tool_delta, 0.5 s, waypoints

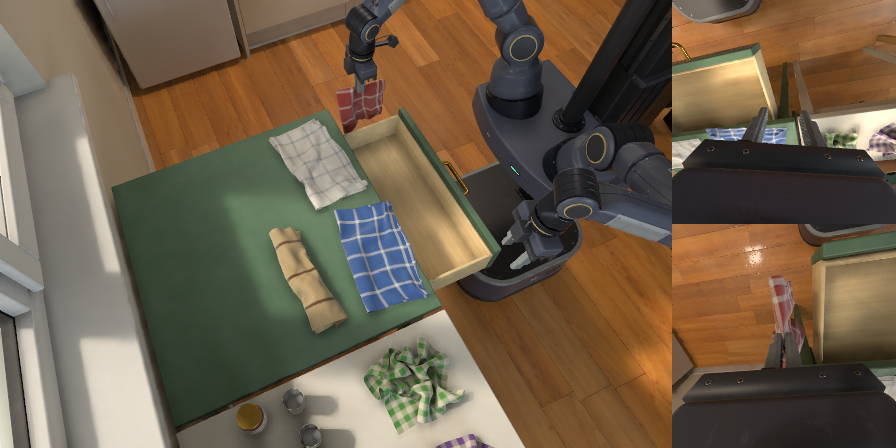R 38 1022 1002, -2 100 5, 37 5 -93, 4. L 345 921 426, -20 98 -3, 15 -1 -99, 46. Base. Camera 1867, -3 88 48, 100 3 0

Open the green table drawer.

R502673589542499497502 L500500500
